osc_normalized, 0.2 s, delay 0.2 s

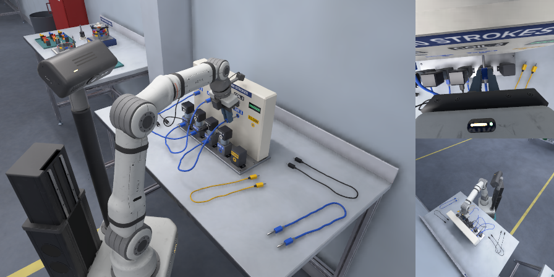R 335 447 177, 19 19 -96, 70 -71 0, 13. Base. Camera 375 -575 811, -9 81 -58, 99 12 0

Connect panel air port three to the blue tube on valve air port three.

[0.021, 0.019, -0.001, 0.000, 0.000, 0.000, 1.00, 0.000, 0.000, 0.000]
